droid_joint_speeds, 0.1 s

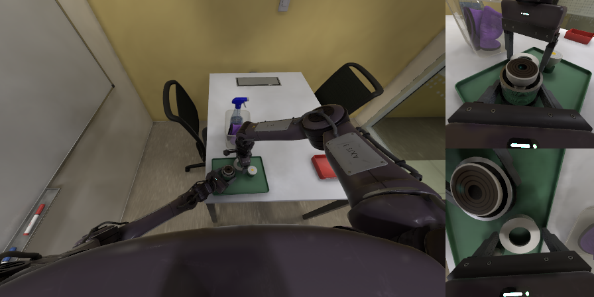R joints 77 15 -127 63 -48 5 -135, 519 -140 33, 0 0 -100, 99 17 0, 93. L joints 15 21 -67 72 5 3 -153, 468 -64 29, 58 -69 -42, -77 -64 0, 79. Torso joints 835. Base. Head -5 56. Camera 127 -6 784, 56 -5 -83, -8 -100 0

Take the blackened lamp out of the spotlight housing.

[0.35, 0.23, 0.10, 0.53, -0.22, -0.07, 0.13, 0.15, 0.00, 0.00, 0.00, 0.00, 0.00, 0.00, 0.00, 0.41, 0.001, 0.000, 0.000, 0.00, 0.00, 0.00]
